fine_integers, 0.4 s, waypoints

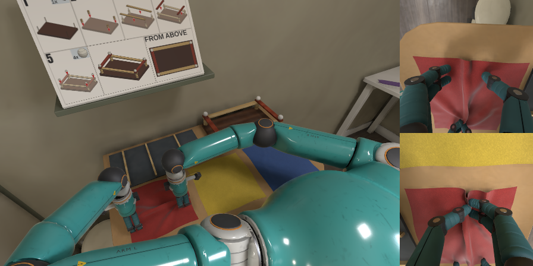R 353 273 16, 1 0 -100, -100 -3 -1, 0, tips 0 0 143, 12 11 145, -12 11 145. L 347 445 24, 1 0 -100, 100 3 1, 57, tips 0 38 146, 12 -36 147, -12 -36 147. Base. Camera -29 322 719, 68 -24 -69, -36 -93 -3
35319,27255,1602,-22489,21843,-174,0,0,-1,14345,1151,1149,14549,-1151,1072,14541,34686,44473,2394,21835,22451,135,5662,0,3752,14580,1152,-3599,14682,-1151,-3643,14671,0,0,0

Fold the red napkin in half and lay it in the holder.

35348,27251,1448,-22492,21843,-188,0,0,797,13870,1152,392,14252,-1152,253,14218,34966,44285,1697,21832,22455,127,4444,0,3147,14482,1151,-3099,14584,-1151,-3143,14573,-11,-1,3
